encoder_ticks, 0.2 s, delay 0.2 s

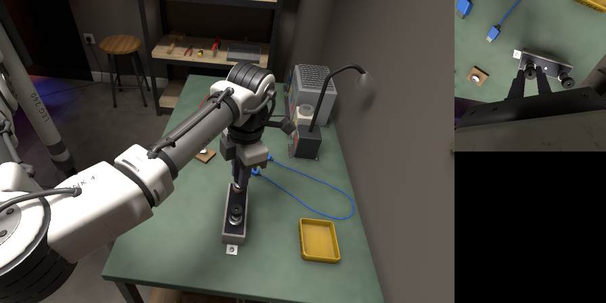R joints 36 90 -84 109 92 -96 -151, 689 152 959, 0 0 -100, 70 -72 0, 23. Torso joints 662. Base. Camera 782 -235 1408, -22 69 -69, 94 35 4
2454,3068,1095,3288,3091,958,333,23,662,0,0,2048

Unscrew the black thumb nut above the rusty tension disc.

2453,3064,1098,3288,3089,954,234,13,661,0,0,2048
